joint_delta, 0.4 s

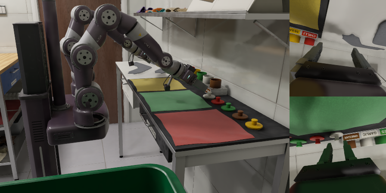R joints 1 -3 25 112 -2 -10 2, 546 -196 906, 83 -1 -56, 1 100 0, 36. L joints 13 -19 31 116 -11 -3 11, 483 282 934, 80 17 -58, -21 98 0, 94. Torso joints 482. Base. Camera 1 -1149 1208, 27 91 -31, 96 -29 0

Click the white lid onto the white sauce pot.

R499550507458527485477500
